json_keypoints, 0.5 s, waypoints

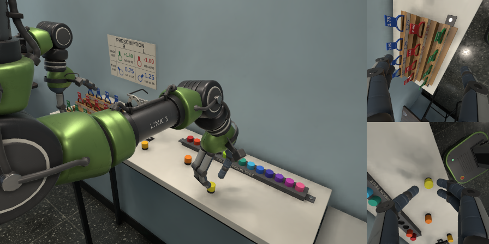R 400 -312 49, -3 2 -100, -86 51 4, 35, tips 0 -27 146, 12 25 147, -12 26 147. L 482 221 99, 48 0 -88, -88 0 -48, 126, tips 0 75 145, 12 -74 147, -12 -74 147. Base. Camera -77 -451 472, 79 38 -48, 45 -89 3
{"right": {"points": [403.8, -313.8, 169.2, 423.7, -325.7, 48.3, 376.6, -297.6, 50.2], "thumb": [0.0, -26.5, 145.9], "index": [11.5, 25.4, 146.7], "middle": [-11.5, 25.6, 146.8]}, "left": {"points": [424.2, 221.0, 204.7, 417.4, 221.1, 64.3, 545.7, 221.0, 134.2], "thumb": [0.0, 75.2, 145.4], "index": [11.5, -74.1, 146.5], "middle": [-11.5, -74.1, 146.5]}, "base": [0.0, 0.0, 0.000]}

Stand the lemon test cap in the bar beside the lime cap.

{"right": {"points": [404.6, -313.7, 146.4, 415.9, -320.2, 25.8, 386.2, -302.6, 27.0], "thumb": [0.0, -14.7, 145.9], "index": [11.5, 15.7, 146.7], "middle": [-11.5, 15.9, 146.8]}, "left": {"points": [424.5, 221.1, 204.4, 417.8, 221.1, 64.0, 546.0, 221.1, 134.0]}, "base": [-0.1, 0.1, 0.000]}
